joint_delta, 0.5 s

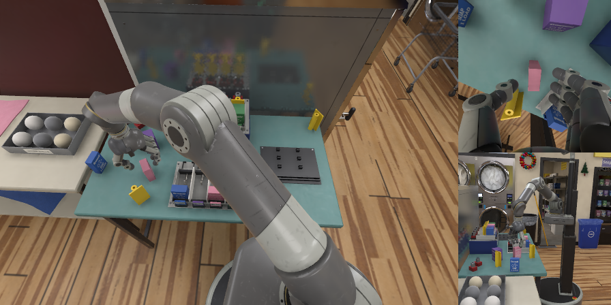R joints -57 55 16 68 -37 71 102, 352 621 981, 3 -4 -100, 69 -72 5, 64, tips 0 -45 176, 30 42 178, 0 42 178, -30 43 178. Torso joints 847. Base. Head 15 56. Camera 9 176 1704, 54 15 -83, 27 -96 0

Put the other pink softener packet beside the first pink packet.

R500511497504504482512460t500518500i500483500m500483500r500483500 B500500500
